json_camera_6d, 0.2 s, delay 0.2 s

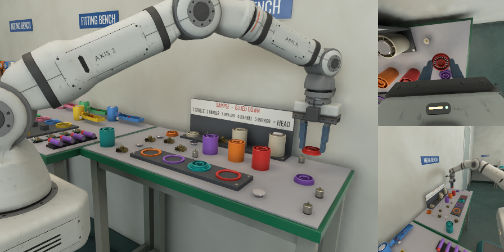R 338 54 809, 0 96 27, 79 17 -59, 42. Camera 315, 2 -97 -24
{"arm": {"position": [0.338, 0.054, 0.809], "rotation": [0.610, -0.208, 0.765, 0.792, 0.166, -0.587], "gripper": 0.042}}

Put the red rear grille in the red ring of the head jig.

{"arm": {"position": [0.247, 0.044, 0.777], "rotation": [0.610, -0.204, 0.766, 0.792, 0.168, -0.586], "gripper": 0.033}}
